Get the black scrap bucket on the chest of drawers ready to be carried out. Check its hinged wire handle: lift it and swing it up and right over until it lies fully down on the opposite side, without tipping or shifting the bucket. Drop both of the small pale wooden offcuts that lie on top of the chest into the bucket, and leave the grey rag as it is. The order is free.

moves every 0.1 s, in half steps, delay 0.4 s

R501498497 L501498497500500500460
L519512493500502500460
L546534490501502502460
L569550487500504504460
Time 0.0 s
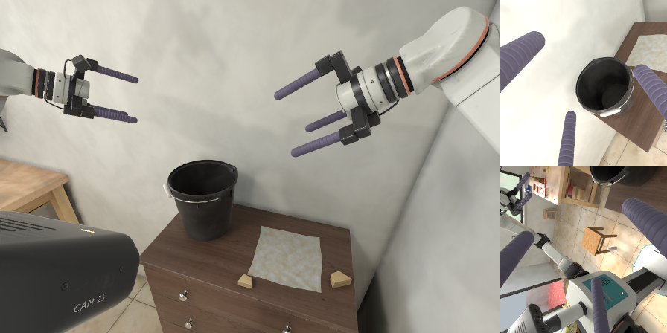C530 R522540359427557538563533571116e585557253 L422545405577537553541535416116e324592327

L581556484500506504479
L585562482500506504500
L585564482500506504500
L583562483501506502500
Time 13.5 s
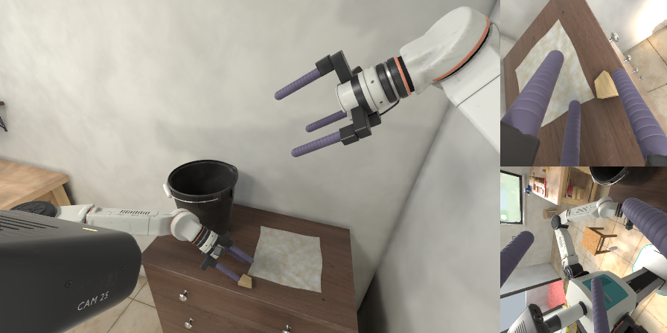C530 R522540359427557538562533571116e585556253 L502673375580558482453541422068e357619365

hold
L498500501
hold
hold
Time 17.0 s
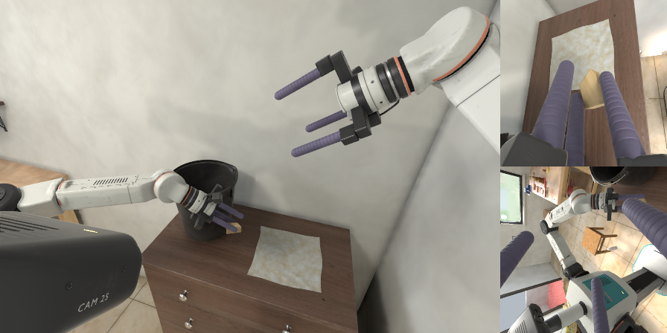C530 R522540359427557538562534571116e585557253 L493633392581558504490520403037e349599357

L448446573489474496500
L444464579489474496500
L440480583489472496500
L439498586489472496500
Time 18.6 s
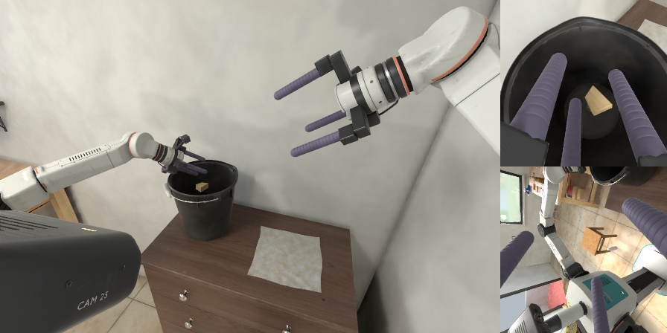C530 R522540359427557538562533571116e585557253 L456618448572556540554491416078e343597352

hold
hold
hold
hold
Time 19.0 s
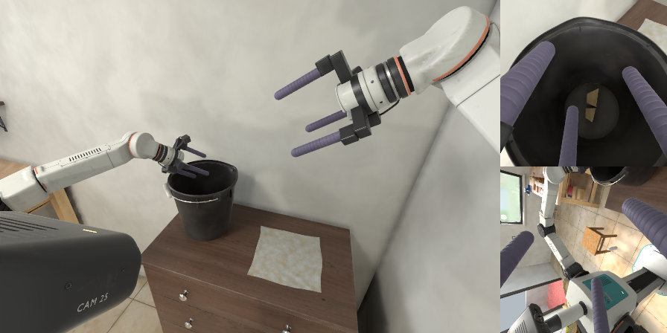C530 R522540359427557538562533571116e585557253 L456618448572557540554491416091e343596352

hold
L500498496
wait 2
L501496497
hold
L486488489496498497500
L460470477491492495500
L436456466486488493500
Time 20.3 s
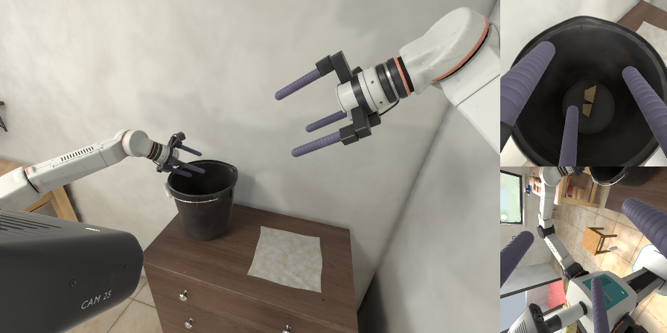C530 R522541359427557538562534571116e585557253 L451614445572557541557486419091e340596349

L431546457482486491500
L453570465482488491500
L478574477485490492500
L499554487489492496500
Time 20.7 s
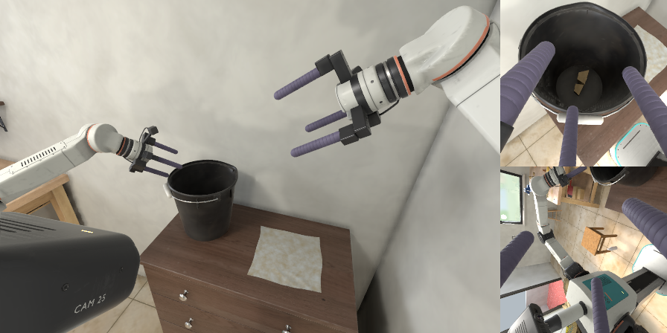C530 R522540358427557538562533571116e585557253 L431608435571557541564472429091e328600337

L504524494
hold
hold
L500496496
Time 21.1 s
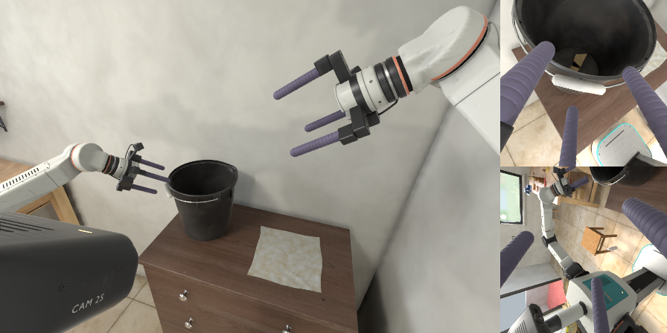C530 R521540359427557538562533571116e584557253 L423622429571557541568460439091e320610327

L512504503
L534518515
L541524521
L534516517
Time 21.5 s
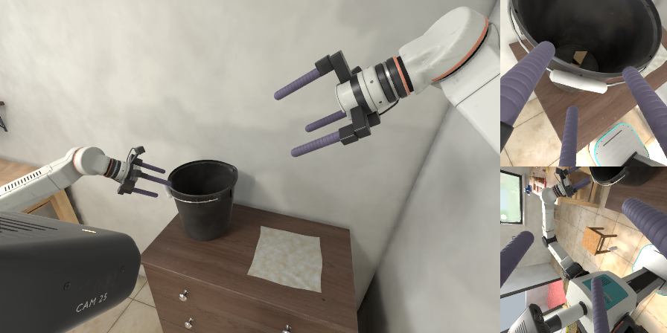C530 R522540359427557538562533571116e584557253 L423624429571558541569459440091e320611327

L519498509
L507476501
L500460496
L500452496
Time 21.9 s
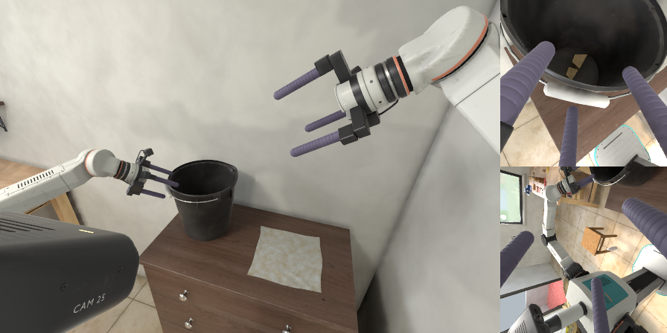C530 R522540359427557538563533570116e584557253 L429628432571558541568459440091e322608331

L502446499
L504444500
L510444502502500499460
L519440507502500499460
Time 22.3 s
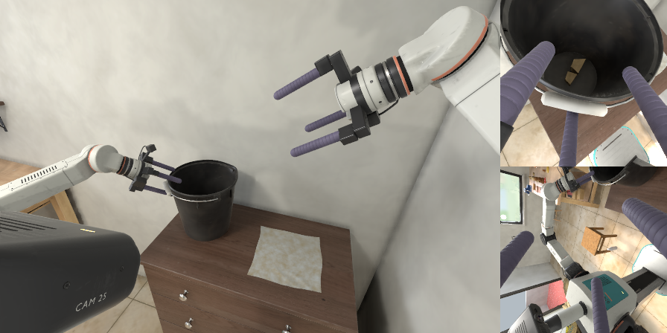C530 R522540359427557538563533571116e585557253 L431623433571558541568459440092e324606333

L522448510500500500460
L525464510500500500460
L532472516499500503475
L543472522496500506500
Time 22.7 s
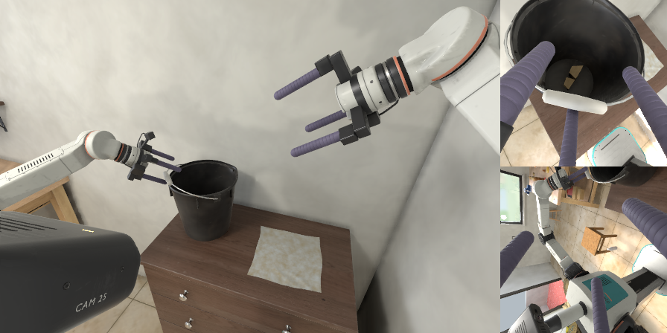C530 R522540359427557538563533571116e584557253 L433609435571557541568459439086e327601336

L555466527495500509500
L562464533494498511500
L567466535494498511500
L570474536496500511500
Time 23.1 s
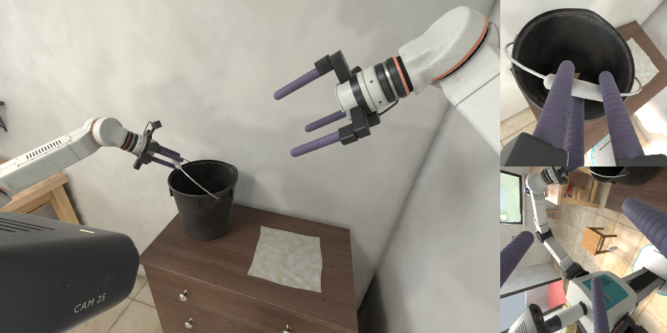C530 R522540359427557538563533571116e584557253 L440602439569560540569460440036e334593342

L564486534495500509500
L556496529495498509500
L550502527497498508491
L550504527
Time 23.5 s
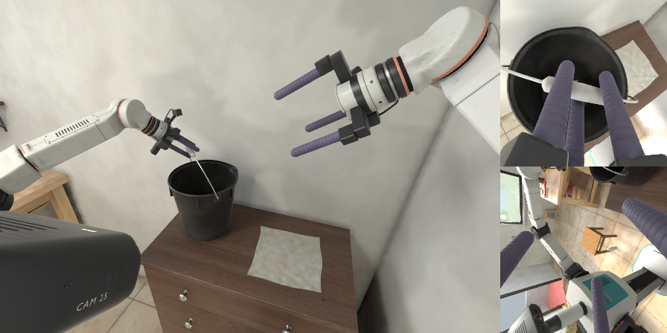C530 R522540359427557538563533570116e584557253 L453596446565567537572463442036e347584350

L554512530500500500500
L557524533
L561536536
L561550536
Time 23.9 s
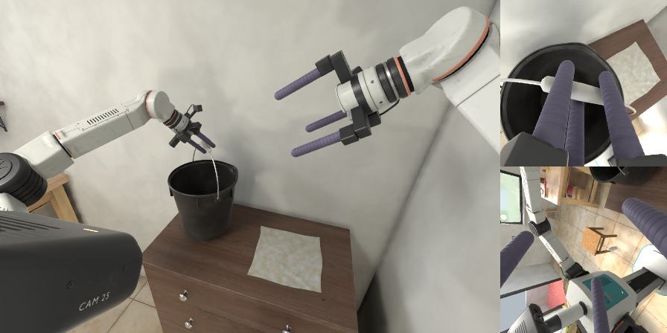C530 R522540359427557538563533571116e585557253 L467596454560572535575465443036e368577359

L556560531502500499495
L544564523
L530558517
L516546510
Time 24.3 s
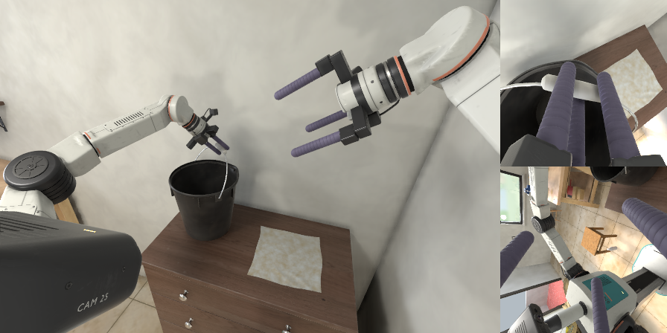C530 R522540359427557538563533570116e584557253 L480604462560573534575465443032e381580365

L506528504
L500512500
L496502497
hold
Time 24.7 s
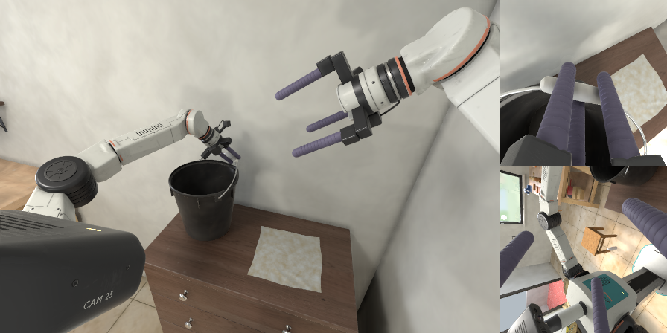C530 R522540359427557538562534571116e585557252 L489617466560573534575465443032e388586369

hold
L496498497500500500512
hold
hold
hold
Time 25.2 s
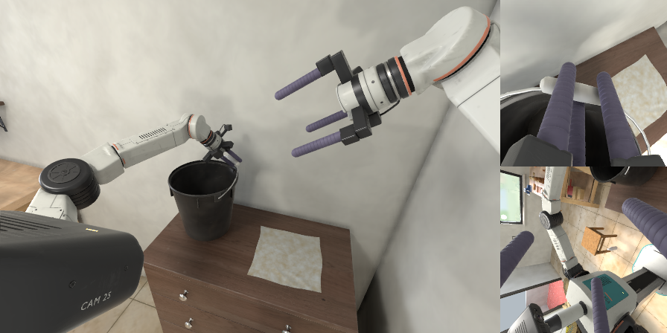C530 R522540359427557538562534571116e585557252 L489619467560572535575466443031e388587369

hold
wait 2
L498496496
L489492490502500499540
L470484479502500499540
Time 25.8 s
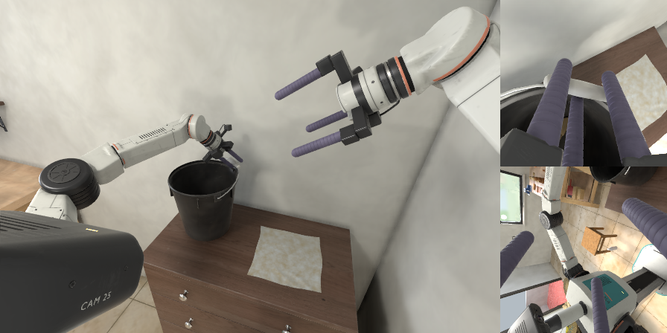C530 R522540359427557538562534571116e585557252 L489619467560572535575465443043e388586369

L455464475500500500540
L452436474500500500526
L457416474
L459408475
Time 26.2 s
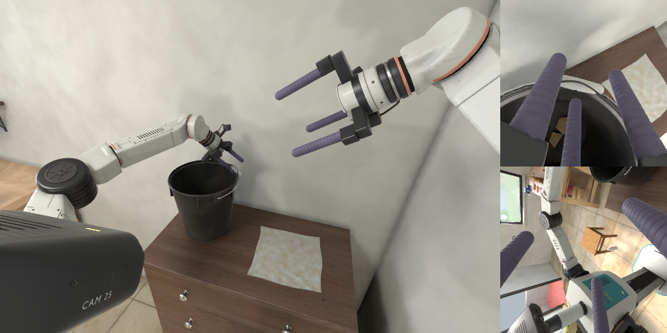C530 R523541359427557538562534571116e585557252 L486617465560572535575466443083e384586368

L467416478
L474436483
L483460488
hold
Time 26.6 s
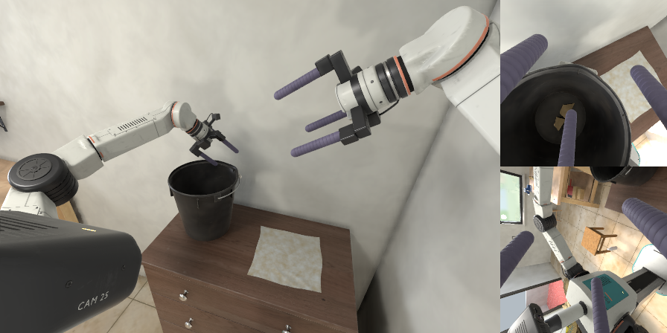C530 R522540358427557538562533571116e585557252 L478603460560572535575466443109e378581365

hold
hold
hold
hold
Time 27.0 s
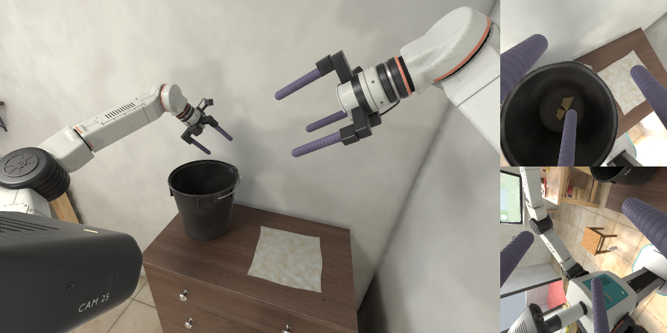C530 R522540359427557538562533571116e585557253 L473591458560572535575466443109e376575361

L498496496
L496496497
hold
hold
hold
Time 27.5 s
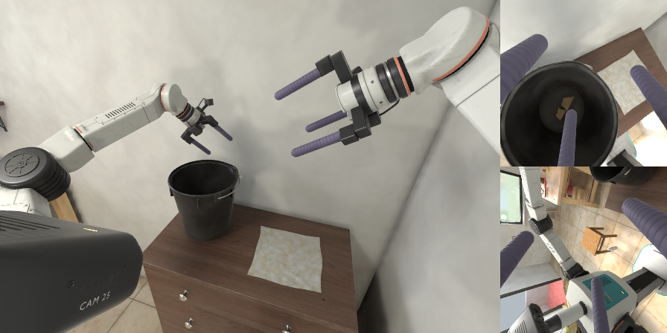C530 R522540359427557538562533571116e585557253 L473592458560572535575466443109e377575361

hold
hold
hold
hold
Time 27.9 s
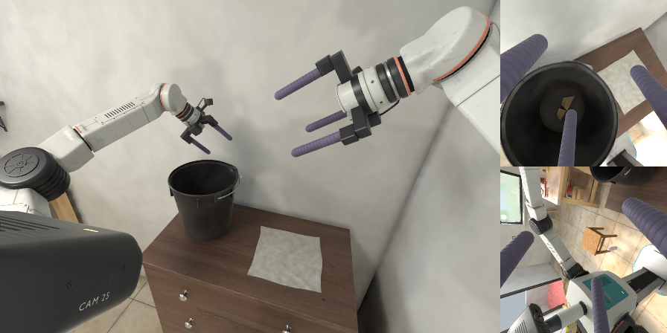C530 R522540359427557538562533571116e585557253 L473591458560572535575466443109e377575361

hold
hold
hold
hold
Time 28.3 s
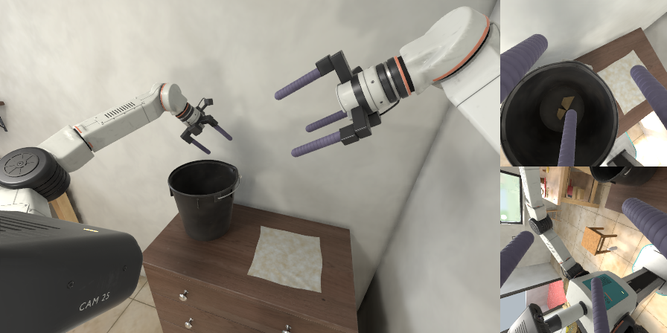C530 R522540359427557538562533571116e585557253 L473591458560572535575466443109e377575361

done
